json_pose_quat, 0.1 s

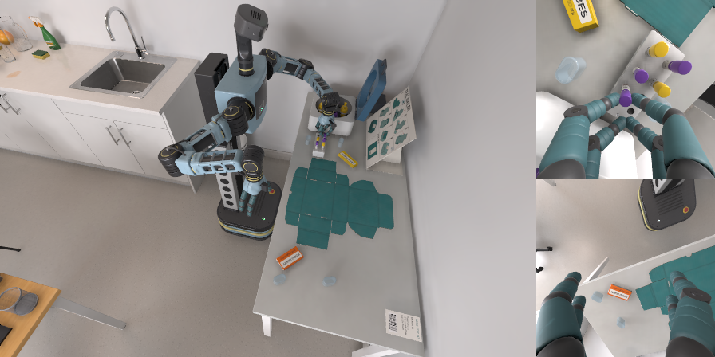R 218 -472 271, 0 0 -100, 34 94 0, 112, tips 19 -66 131, 19 66 131, -19 66 131, -19 -66 131. L 426 167 87, 0 0 -100, -84 -54 0, 10, tips 19 13 130, 19 -13 131, -19 -5 131, -19 6 131. Base. Camera 403 -987 1094, -16 59 -79, 97 25 -1
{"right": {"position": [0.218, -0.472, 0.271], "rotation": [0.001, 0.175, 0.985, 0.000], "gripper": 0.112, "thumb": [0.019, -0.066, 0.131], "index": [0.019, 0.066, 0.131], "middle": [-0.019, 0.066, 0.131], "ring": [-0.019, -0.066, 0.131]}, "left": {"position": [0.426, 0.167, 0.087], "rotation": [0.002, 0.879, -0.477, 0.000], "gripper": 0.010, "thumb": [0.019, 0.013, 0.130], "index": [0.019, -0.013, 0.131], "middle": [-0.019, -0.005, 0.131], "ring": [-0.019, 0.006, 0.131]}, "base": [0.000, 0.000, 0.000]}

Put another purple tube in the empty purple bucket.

{"left": {"position": [0.426, 0.172, 0.123], "rotation": [0.002, 0.880, -0.475, 0.000], "gripper": 0.000, "thumb": [0.019, 0.004, 0.127], "index": [0.019, 0.002, 0.124], "middle": [-0.019, 0.012, 0.122], "ring": [-0.019, -0.010, 0.123]}}
